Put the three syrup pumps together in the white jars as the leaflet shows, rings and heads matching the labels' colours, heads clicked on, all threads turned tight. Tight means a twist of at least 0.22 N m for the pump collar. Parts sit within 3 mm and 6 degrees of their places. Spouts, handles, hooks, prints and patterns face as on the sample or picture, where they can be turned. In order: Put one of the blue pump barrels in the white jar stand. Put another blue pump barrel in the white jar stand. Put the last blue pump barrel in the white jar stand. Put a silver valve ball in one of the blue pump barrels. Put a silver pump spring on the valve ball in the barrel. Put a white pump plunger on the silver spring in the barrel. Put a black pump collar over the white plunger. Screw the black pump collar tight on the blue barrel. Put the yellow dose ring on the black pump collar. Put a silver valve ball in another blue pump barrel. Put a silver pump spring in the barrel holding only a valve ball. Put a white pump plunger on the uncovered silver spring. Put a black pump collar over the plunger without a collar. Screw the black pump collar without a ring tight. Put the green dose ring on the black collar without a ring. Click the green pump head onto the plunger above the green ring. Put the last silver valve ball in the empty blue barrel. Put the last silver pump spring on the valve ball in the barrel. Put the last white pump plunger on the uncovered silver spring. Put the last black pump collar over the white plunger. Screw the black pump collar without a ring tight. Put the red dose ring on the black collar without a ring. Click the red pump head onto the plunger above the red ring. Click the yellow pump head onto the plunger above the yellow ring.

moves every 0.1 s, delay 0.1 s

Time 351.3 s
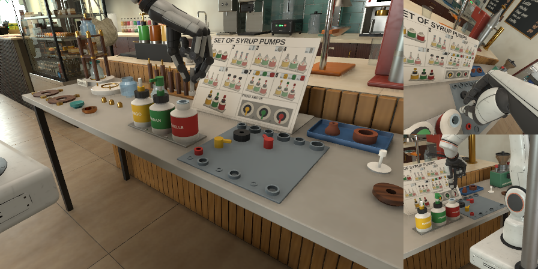C524 R486538434501600501600499500000t521555676i533576678m509578678r486561580l469559573e395427356

R492506500
R498502500t500505499i500498499m500497499
Rt499504499
Ri500499499r500500501l501500501
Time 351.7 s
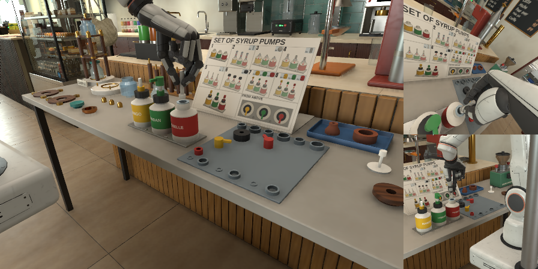C524 R481540434500600500600500499001t521555676i534576678m509578678r486561580l469559573e394427356

Rr500499502l501499502
Ri499499500
R500500499
hold
